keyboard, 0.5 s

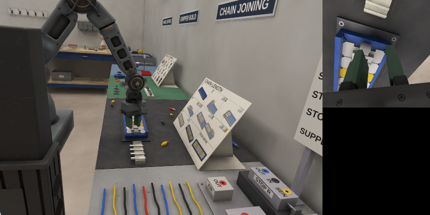R -91 375 825, 1 100 0, -77 0 -64, 30. Base. Camera 456, 3 33 94, 100 -8 0

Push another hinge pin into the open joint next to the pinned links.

> a14 r2 s50 q35 x10
